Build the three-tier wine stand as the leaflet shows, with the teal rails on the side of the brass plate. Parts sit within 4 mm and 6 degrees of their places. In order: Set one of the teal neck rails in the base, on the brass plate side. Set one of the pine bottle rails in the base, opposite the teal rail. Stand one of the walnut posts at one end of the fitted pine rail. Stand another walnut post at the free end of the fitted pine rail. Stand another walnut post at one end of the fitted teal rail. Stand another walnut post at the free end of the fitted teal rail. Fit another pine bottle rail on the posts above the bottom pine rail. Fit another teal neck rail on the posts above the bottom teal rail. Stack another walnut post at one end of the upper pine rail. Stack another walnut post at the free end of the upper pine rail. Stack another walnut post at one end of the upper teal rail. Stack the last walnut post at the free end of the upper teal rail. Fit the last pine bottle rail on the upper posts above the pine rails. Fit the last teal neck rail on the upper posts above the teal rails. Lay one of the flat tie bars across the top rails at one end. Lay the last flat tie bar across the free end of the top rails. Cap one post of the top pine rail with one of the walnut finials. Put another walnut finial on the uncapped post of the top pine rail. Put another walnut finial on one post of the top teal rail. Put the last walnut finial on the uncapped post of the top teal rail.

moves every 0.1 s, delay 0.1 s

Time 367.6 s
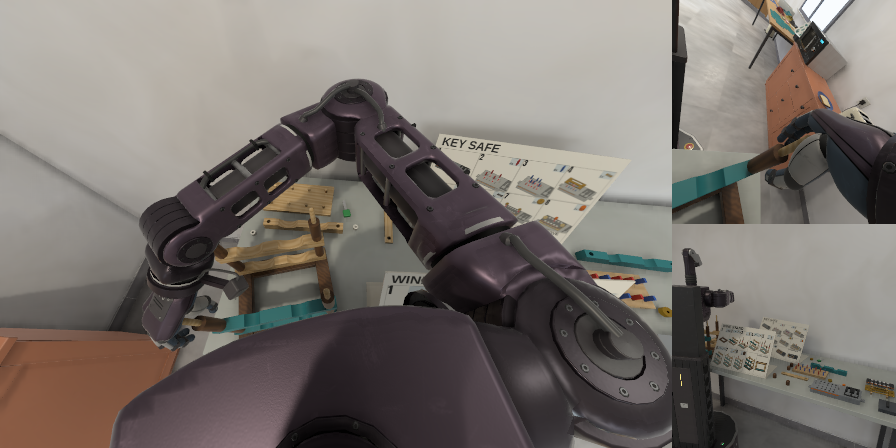C563 R448602255499600499438499421038t512514604i520564605m505565605r492534555l482533550e511555318

R501461500
R503452507501498500500
R507451517501496499500e516447504
R514462532502493498500e526452506
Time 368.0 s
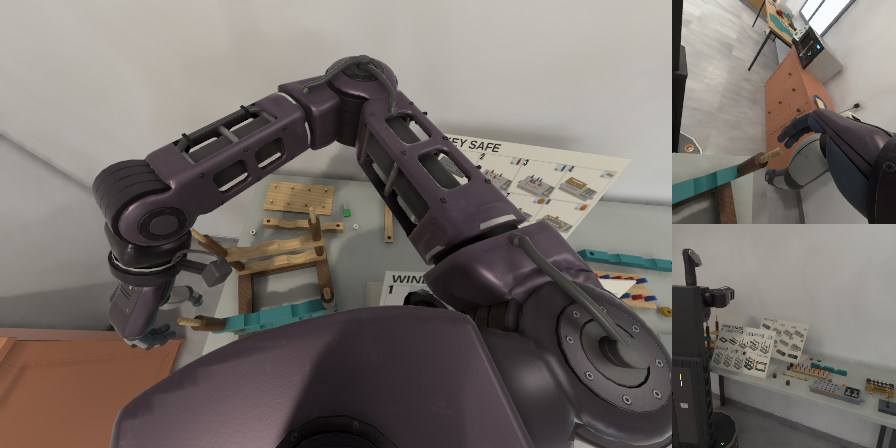C563 R449586256499600500439500421038t512514604i520564605m505565605r492534555l482533550e512549318

R519479545502491498500e534475509
R523499552502490498500
R523513554503490498500
R523526551503491498500
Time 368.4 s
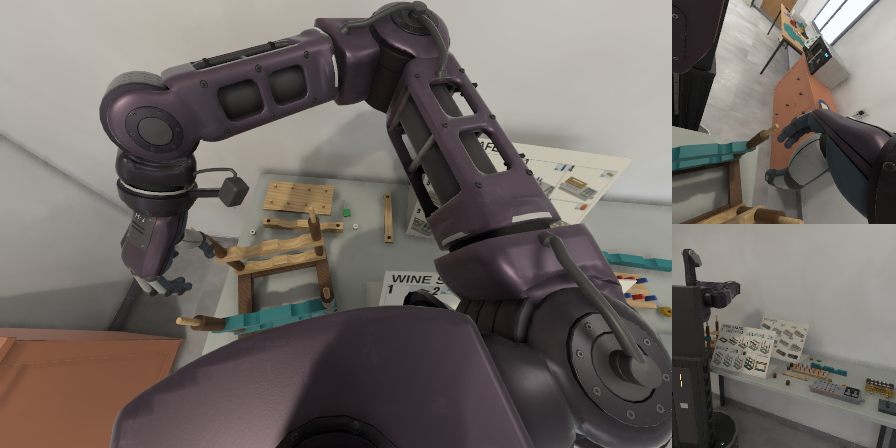C563 R456579273501600503449503414038t512514604i520564605m505565605r492534555l482533550e523538321

R522533547503491498500e526518506
R520539544503491498500e522514504
R519541543503490498500e516507502
R518543541503490498500e513511502
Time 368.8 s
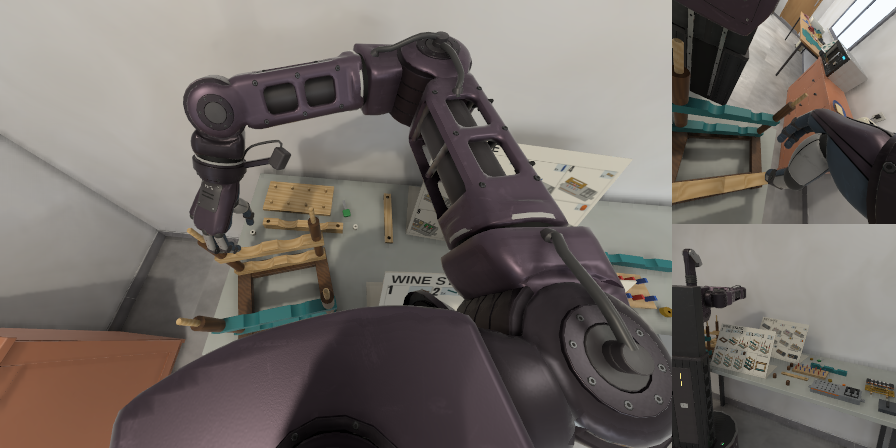C563 R464592292502600506460507409038t512514604i520564605m505565605r492534555l482533550e534546324

R517544539503490499500e508510501
R516545537502490499500e505511501
R515547535502490499500e500512499
R515547535502489499500e498515499
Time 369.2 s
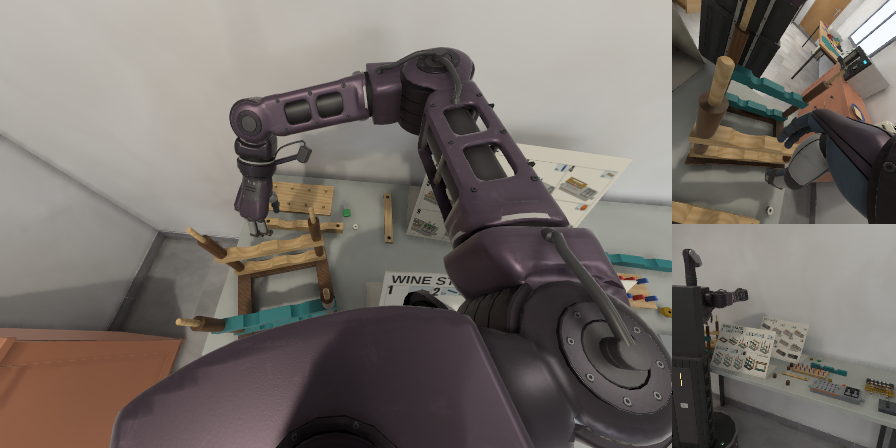C563 R471609307503600509472509404038t512514604i520564605m505565605r492534555l482533550e537549324

R514548534502489500500e494514498
R513551532502490500500e488519498
R512550530502490500500e487523496
R510547524502492500500
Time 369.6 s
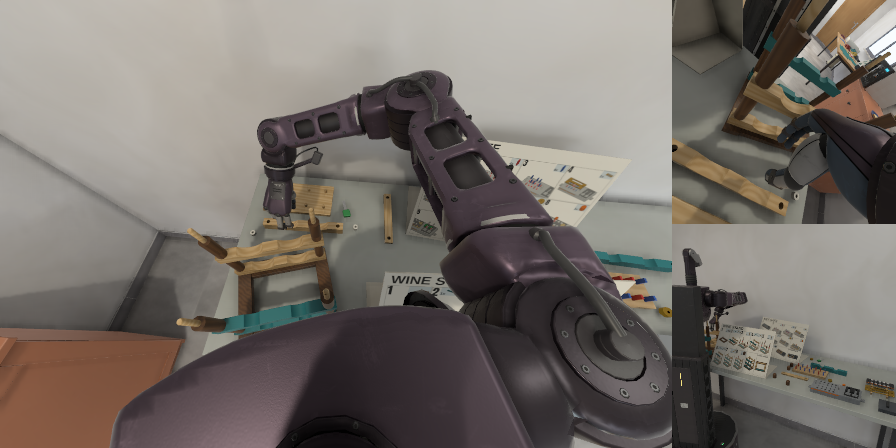C563 R476628320502599510485511402038t512514604i520564605m505565605r492534555l482533550e535556324

R508542518502493500500
R504533509
R501524503
R499515500
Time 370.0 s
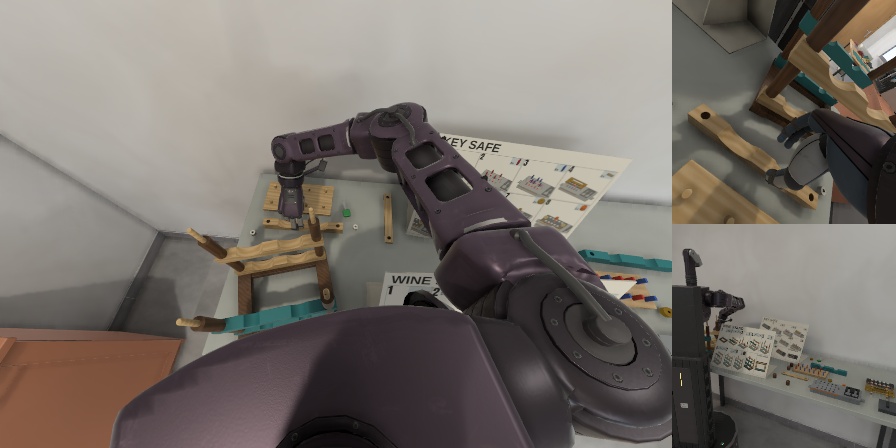C563 R479644327501599512493512401038t512514604i520564605m505565605r492534555l482533550e531567321

R499509499
hold
R500501499
hold
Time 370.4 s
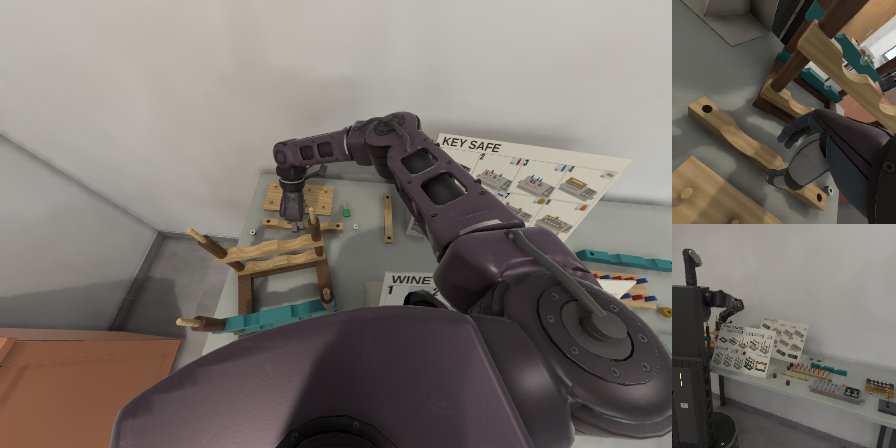C563 R479647327501599512493512401038t512514604i520564605m505565605r492534555l482533550e530570320

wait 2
R499506499
R500513499t500501500
R500518499t501506500i500498500m500498500r500500499
R500517500t500503500i500497500m500497500r500499500
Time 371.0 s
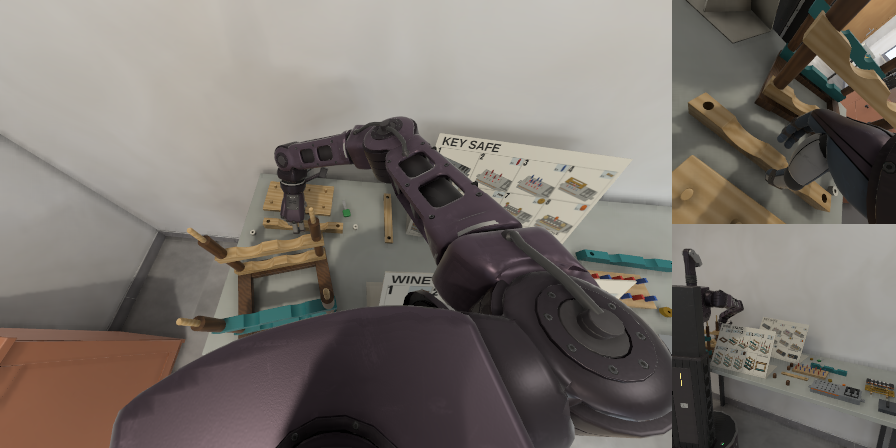C563 R479650327501599512493512401037t512515604i520564605m505564605r492534555l482533550e529572320

R499515499t501505500r500499500e492508496
R499512499t500504500i500496500m500496500r500500501
R499509499i500496500m500495500
R500506499t500504500i500496500
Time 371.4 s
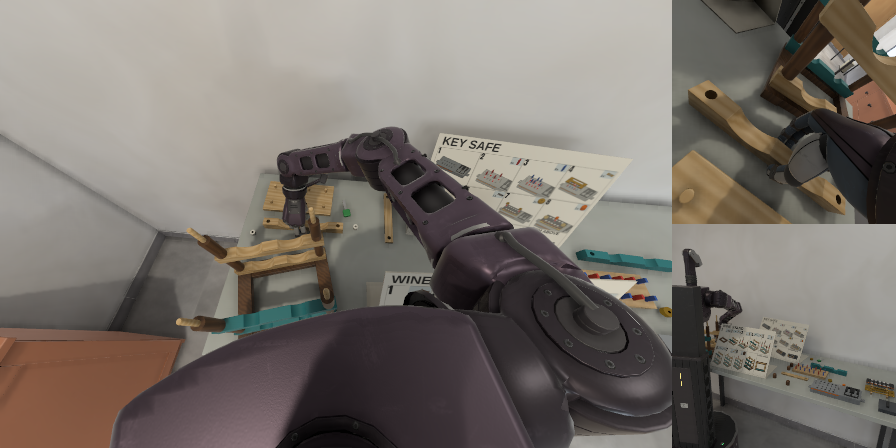C563 R479656327501599512493512401027t513520604i520560605m505560605r492533556l482533550e526575318

Rt500504500i500496500m500495500
Rt500504500i500496500m500495500
Rt500501500i500499500m500499500
Rt500507498i500498499m500498499r500500499
Rt501514496i499495499m500495498r500500497l500500498
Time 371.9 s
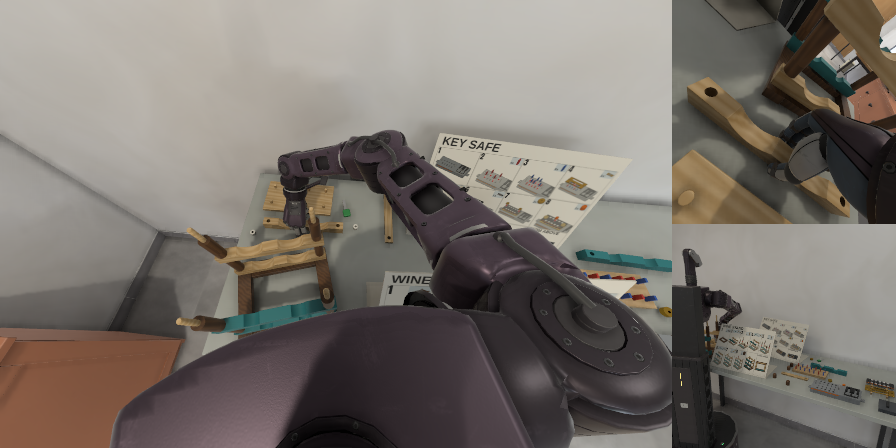C563 R479657327501599512493512401022t513522605i520557605m505557606r492534556l482533550e526576318

Rt501517495i499493498m500493497l501500498
Rt501515495r500500497
Rt502516495i499491498m500491497l501501498
Rr500500498l500500498
Rr500500498l500500498
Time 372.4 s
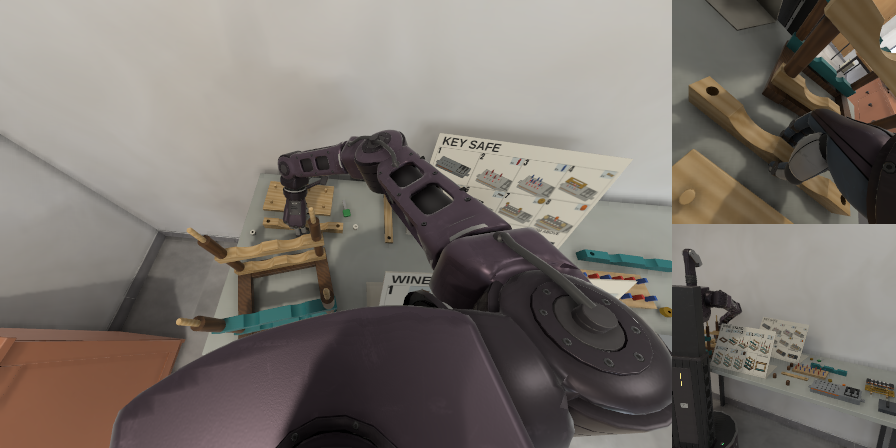C563 R479657327501599512493512401019t513524604i520556605m506556605r492534552l483534547e526576317

hold
R499495499r500500498l500500498
R499486499
R498476500500503500500
R497470502500508500500r500501498l500501499
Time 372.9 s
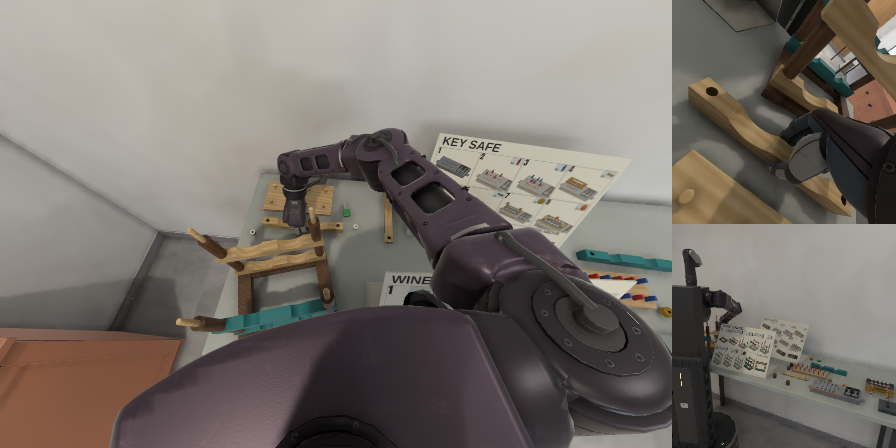C563 R479655327501599512493512401019t513524604i520556605m506556605r492534549l482533544e527575318

R496467505501514500500
R494467506501518501500e515476509
R494468506501520501500
R493468506501521501500
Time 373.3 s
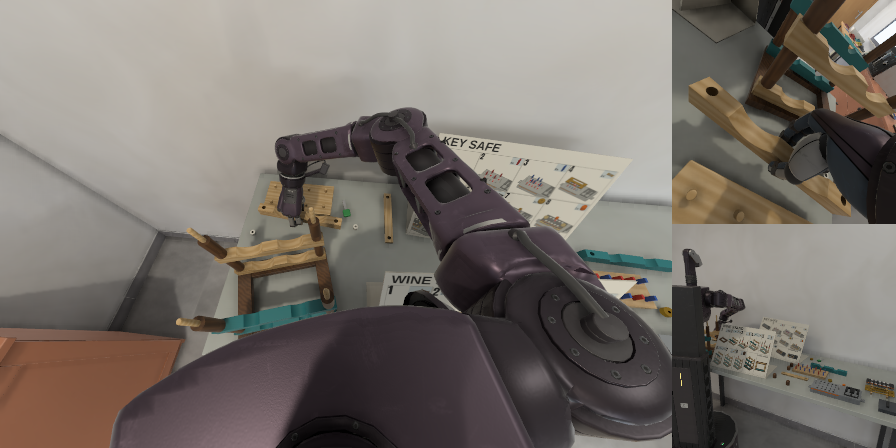C563 R478643329502599513478513403019t513524604i520556605m506556605r492534548l482534543e532567321

R493469506501521501500r499501499l500501499
R493470506501521501500
R492470506501521501500
R491470505502521501500e509476503
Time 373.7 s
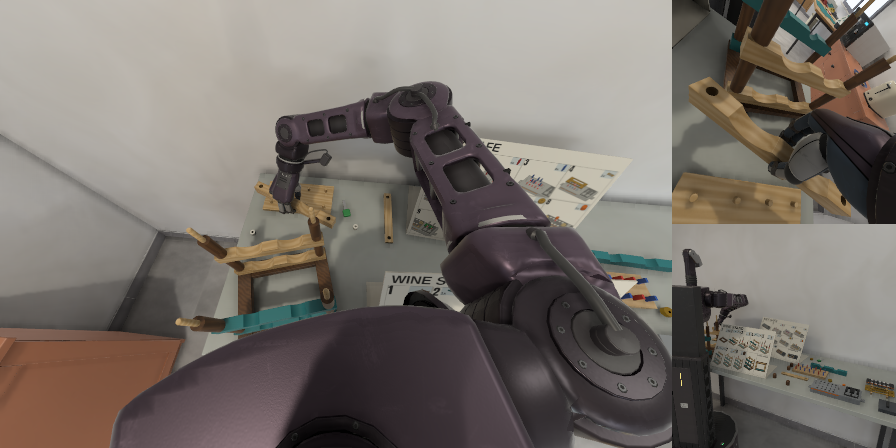C563 R476632332505599514452514414019t513524604i520556605m506556605r491535547l482535543e538559324

R492471505502521501500e510476502
R492471504502521501500e508475502
R492472504502521501500e508475500
R491472503502521501500
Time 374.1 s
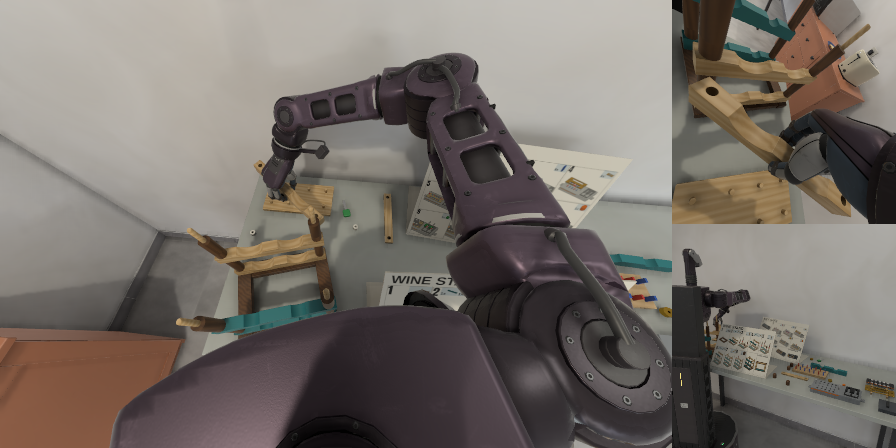C563 R473621334507599514429515431019t513524604i520556605m506556605r491535547l482535542e541550324

R491472503502521501500
R490471502503520500500
R491472502503521500500
R490472501503521500500e495465494
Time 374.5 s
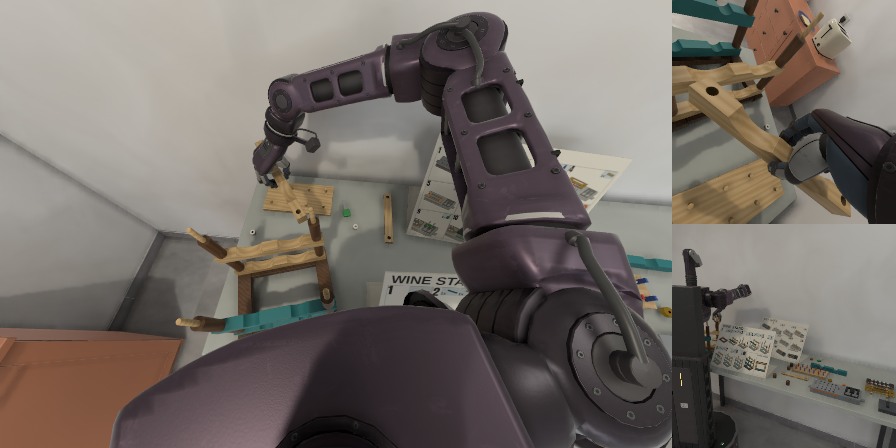C563 R470610336511598515413516453019t513524604i520556605m506556605r491535547l482535542e543540324

R490473500503521500500
R490473500503521499500
R490474499502521499500
R490475499502521499500e488471489
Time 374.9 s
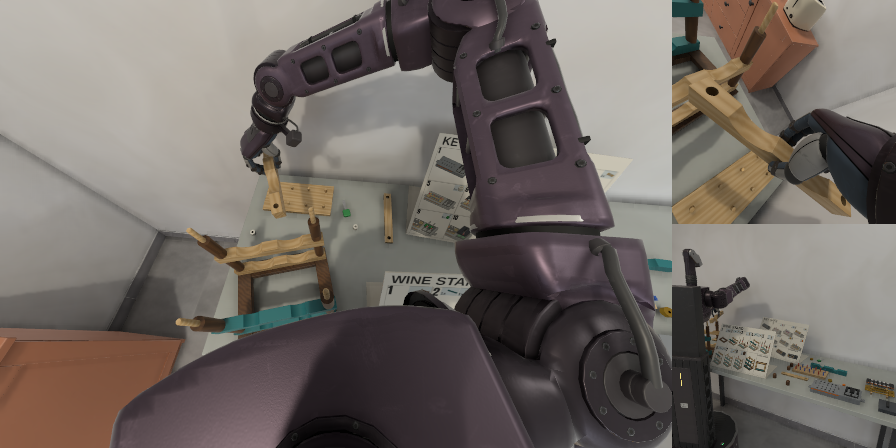C563 R466600337515598515404518480019t513524604i520556605m506556605r491535547l482535542e540527321

R490475499502521499500e490477491
R490475498502521499500e493484493
R490475497502521499500e494489495
R490476497502521499500e493492495
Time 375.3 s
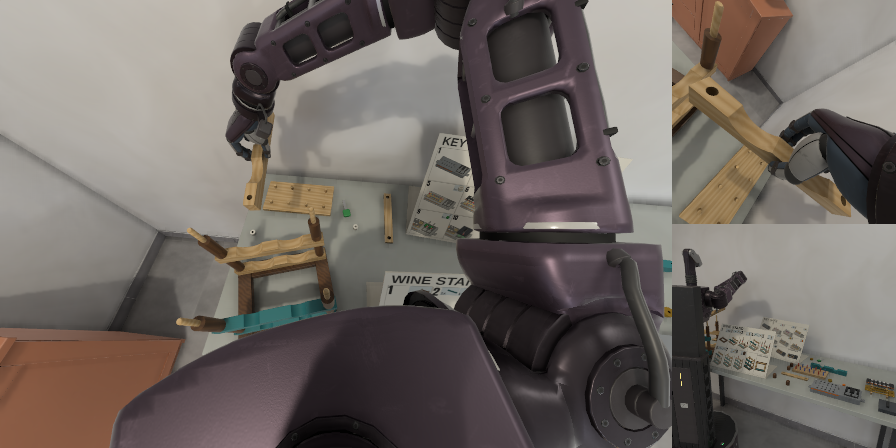C563 R463590337520597512402519508019t513524604i520556605m506556605r491535547l482535542e537518318

R491476498502521499500e491490494
R491476498501521499500
R491475497501521499500
R491476496501522499500
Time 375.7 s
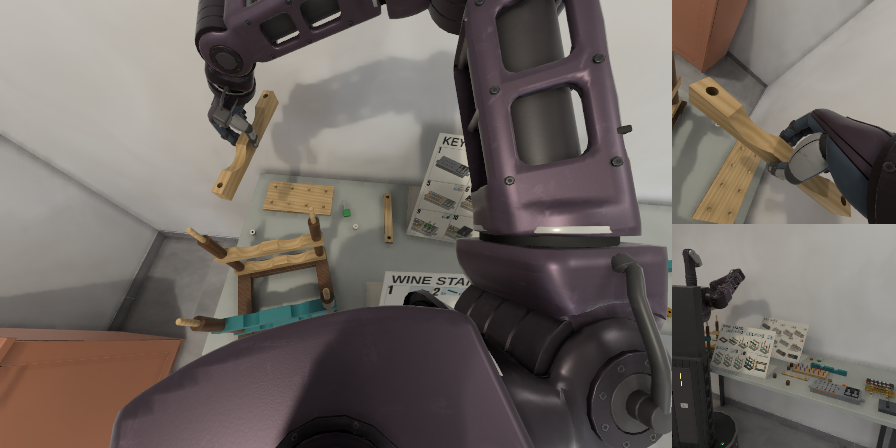C563 R460581336524597508408520535019t513524604i520556605m506556605r491535547l482535542e534513315

R491478496501521499500
R492480497501518499500
R494484498500514499500
R495488498500511500500
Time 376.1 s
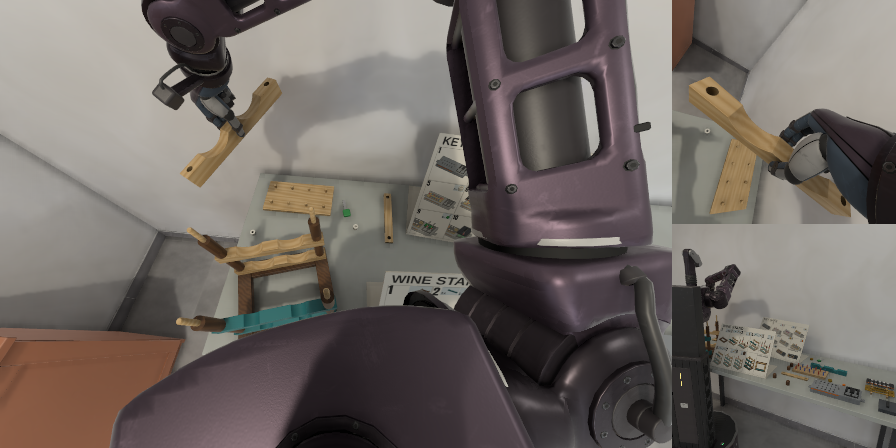C563 R457573335527596502421521558019t513524604i520556605m506556605r491535547l482535542e528507311

R497492498500507500500
hold
R499498499500501500500
hold
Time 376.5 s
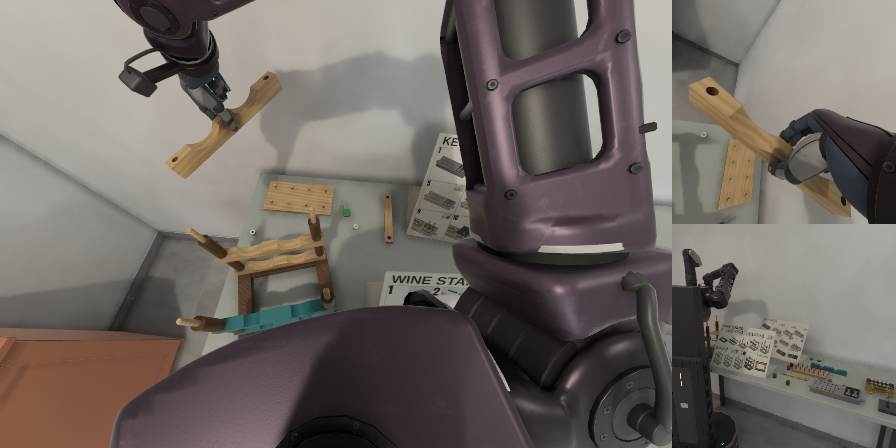C563 R456570335527596499428521566019t513524604i520556605m506556605r491535547l482535542e525505309

R500499499
B499500500
B491500500
B477499501
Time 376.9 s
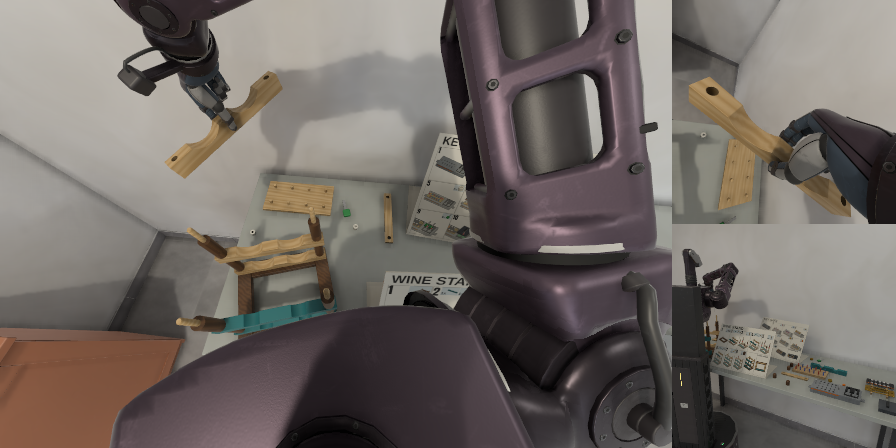C563 R456569335527596499428521566019t513524604i520556605m506556605r491535547l482535542e525505308

B461499501
B450499502
B444499502
B445499502
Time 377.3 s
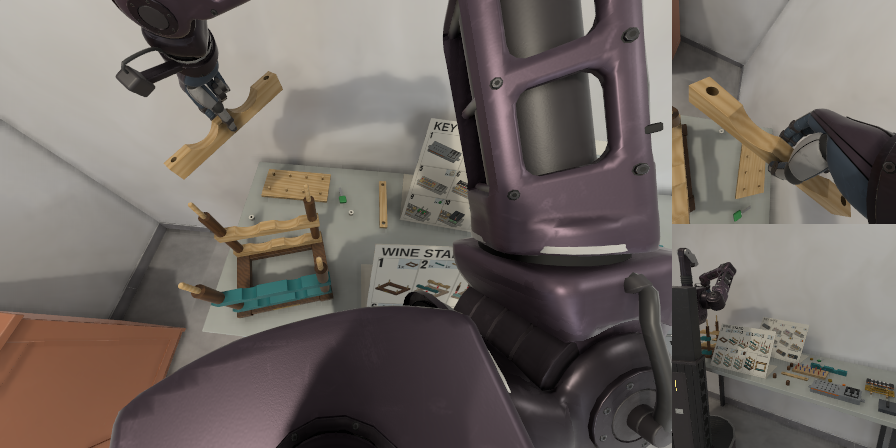C563 R456569334527596499428521566019t513524604i520556605m506556605r491535547l482535542e525504311

B452499501
B465499501
B482499501
R498502504
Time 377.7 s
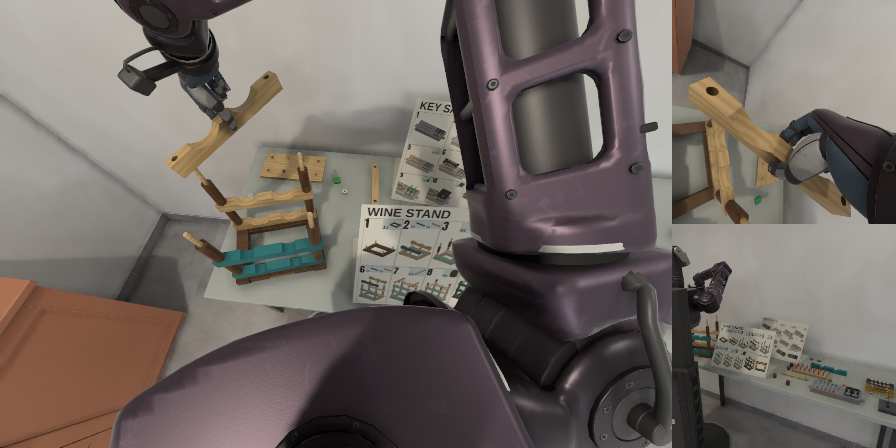C563 R456569335527596499428521567019t513524604i520556605m506556605r491535547l482535542e525505311

hold
hold
hold
hold
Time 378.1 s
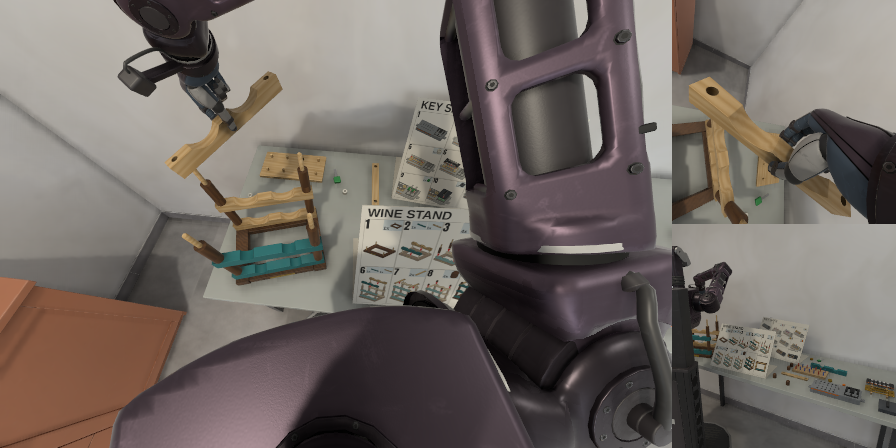C563 R456570335527596499428521566019t513524604i520556605m506556605r491535547l482535542e525505308

Rt501515496r500501500
hold
hold
hold
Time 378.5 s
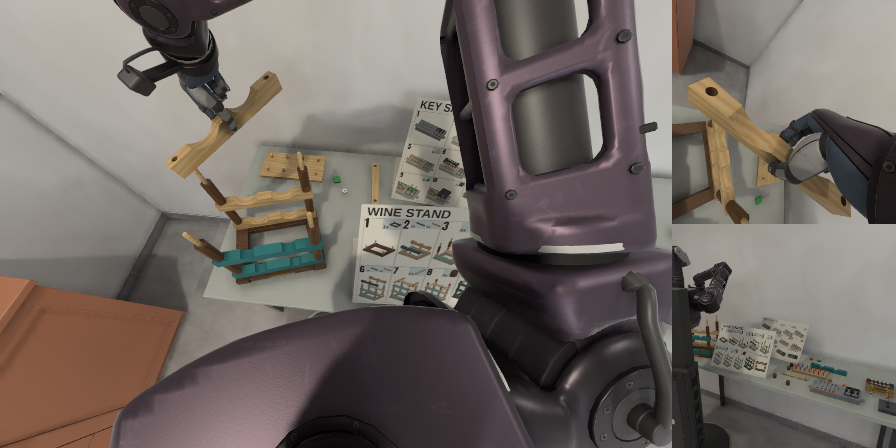C563 R456569335527596499428521566019t513524605i520556605m506556605r491536547l482535542e525505309

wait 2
R500501497500503500500
R501503496500507501500
R503505494500511503500
R503506493499514504500e502499500
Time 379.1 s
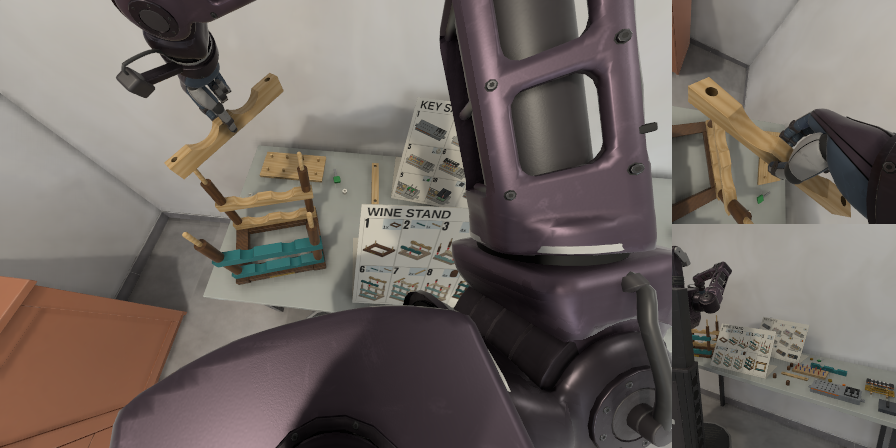C563 R456570334527596498431521569019t513524605i520556605m506556605r491536547l482535542e525505308

R504506494499517505500e504502503
R503506495499519506500
R503506496500519506500
R502506495500519506500e501501500
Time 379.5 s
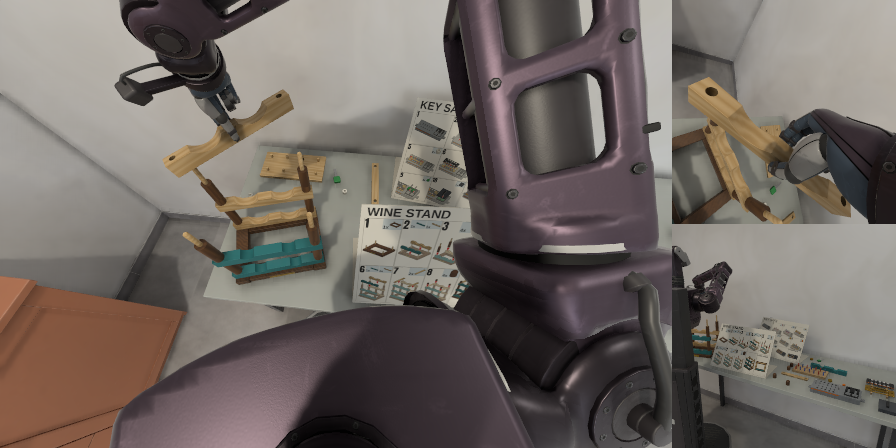C563 R457573332519598491446518582019t513524605i520556605m506556605r491536547l482535542e526505309

R502506495500519506500e501504503
R502507496501519506500e499504502
R502507497501517504500
R501508497501514503500
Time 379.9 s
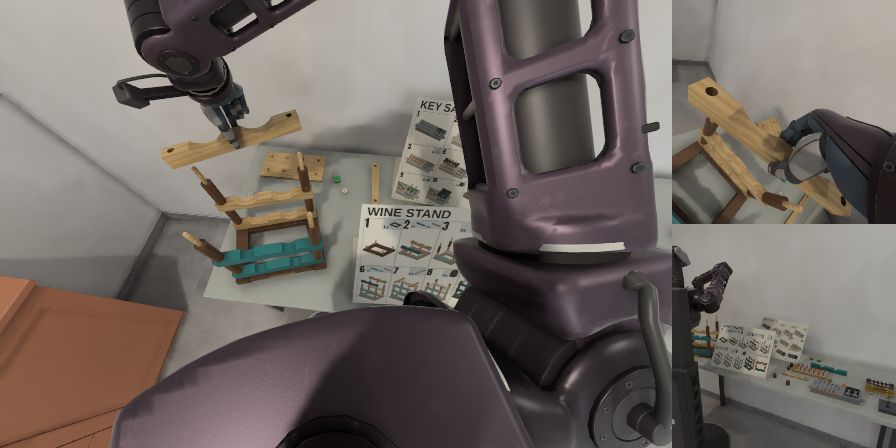C563 R458575331508599488467514593019t513524605i520556605m506556605r491536547l482535542e526505309

R500510497501510502500
R500512498e497508505
R500511499500502500500e500511508
R500507499500501500500e502511508
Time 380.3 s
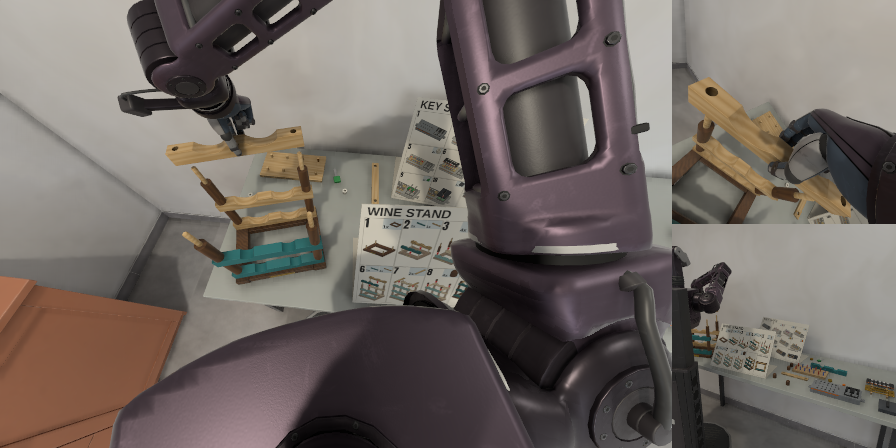C563 R458579330503599488480512597019t513524605i520556605m506556605r491536547l482535542e524506309

R500503499e501506504
hold
hold
hold
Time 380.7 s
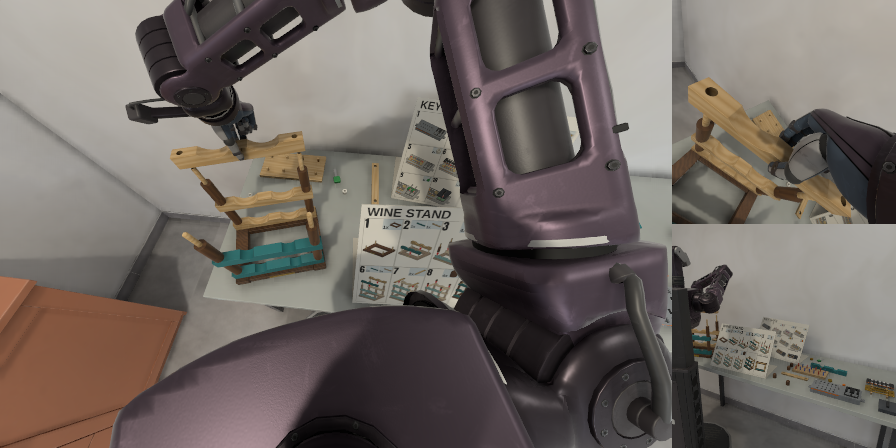C563 R458581330503599488481512597019t513524605i520556605m506556605r491536547l482535542e525509311

hold
R500504499501500502500
R501509499502499503500
R501511499
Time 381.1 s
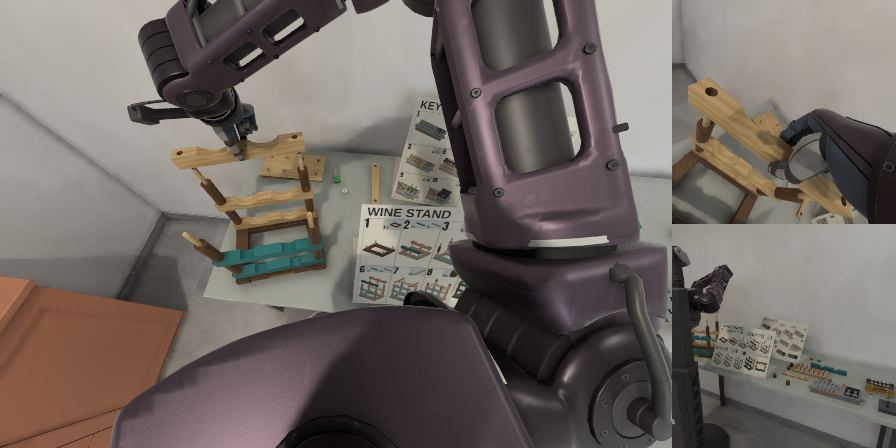C563 R458582330502599489481511598019t513524605i520556605m506556605r491536547l482535542e525509311

R501510499
R499507499
R499505499
R499502499
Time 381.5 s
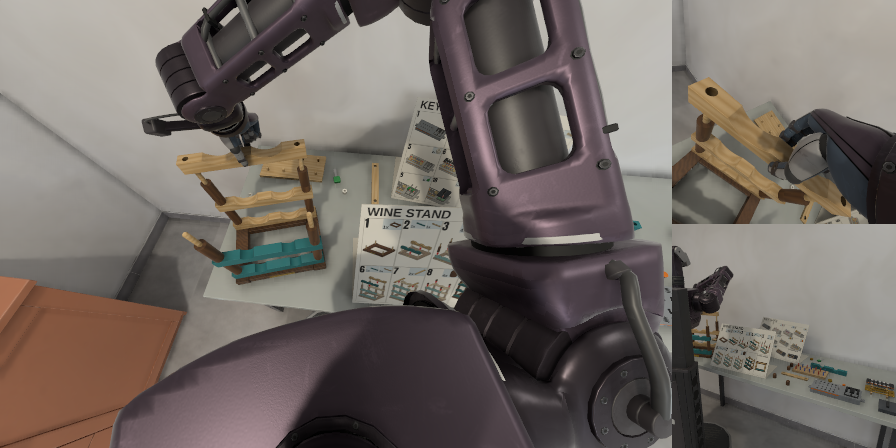C563 R458586330501599490480510597019t513524605i520556605m506556605r491536547l482535542e525511312

Ri500493497m499492496
hold
hold
hold
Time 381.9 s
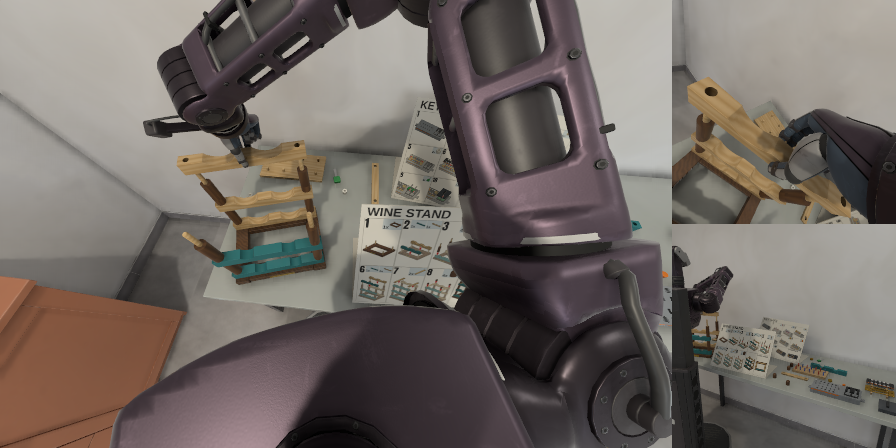C563 R458586331501599490480510597019t513524605i521556605m505556605r491536547l482535542e525512313

R500505499
R500510499e500509505
R500513499e500513507
R499512499e500514507
